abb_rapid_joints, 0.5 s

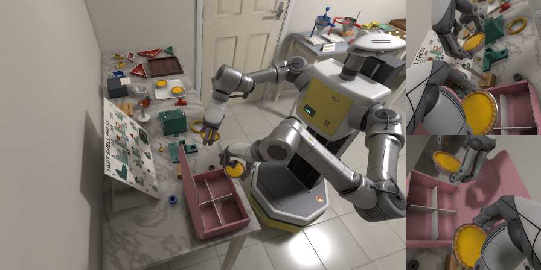R joints 71 36 -34 105 59 -97 21, 690 -78 1037, 11 -13 -99, 74 67 0, 60, tips 12 13 134, 26 89 135, 7 89 135, -11 45 66. L joints 78 49 -44 97 89 -77 -12, 703 101 1037, 16 5 -99, -31 95 0, 58, tips 12 -9 134, 26 -83 136, 7 -84 136, -11 -45 66. Torso joints 587. Base. Camera 1034 428 1680, -36 -59 -73, -87 49 3
T_ROB_R: MoveAbsJ [71.2,35.7,-33.5,105.1,59.2,-96.6,21.1], vmax, fine, tool0;
T_ROB_R: g_MoveTo 60.2;
T_ROB_R: Set_thumb [12.5,13.0,133.7];
T_ROB_R: Set_index [25.8,89.4,135.4];
T_ROB_R: Set_middle [6.7,89.4,135.1];
T_ROB_R: Set_ring [-10.7,44.5,65.7];
T_ROB_L: MoveAbsJ [78.0,48.5,-43.9,96.7,89.1,-76.9,-12.0], vmax, fine, tool0;
T_ROB_L: g_MoveTo 57.8;
T_ROB_L: Set_thumb [11.9,-9.4,133.5];
T_ROB_L: Set_index [26.2,-83.4,135.8];
T_ROB_L: Set_middle [6.8,-83.6,135.5];
T_ROB_L: Set_ring [-10.6,-44.6,65.8];
Set_torso [587.1];
Set_base [0.0,0.0,0.0];

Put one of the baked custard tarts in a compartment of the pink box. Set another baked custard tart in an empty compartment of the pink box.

T_ROB_R: MoveAbsJ [67.3,27.9,-41.8,104.4,49.0,-91.7,25.9], vmax, fine, tool0;
T_ROB_R: g_MoveTo 45.2;
T_ROB_R: Set_thumb [10.4,17.9,133.7];
T_ROB_R: Set_index [25.5,87.3,135.4];
T_ROB_R: Set_middle [6.8,87.6,135.3];
T_ROB_R: Set_ring [-10.6,44.6,65.6];
T_ROB_L: MoveAbsJ [73.4,43.9,-46.2,84.7,86.0,-72.0,-23.7], vmax, fine, tool0;
T_ROB_L: g_MoveTo 43.3;
T_ROB_L: Set_thumb [9.7,-14.8,133.1];
T_ROB_L: Set_index [25.9,-80.7,135.7];
T_ROB_L: Set_middle [6.8,-82.5,135.4];
Set_base [0.0,-0.2,0.0];
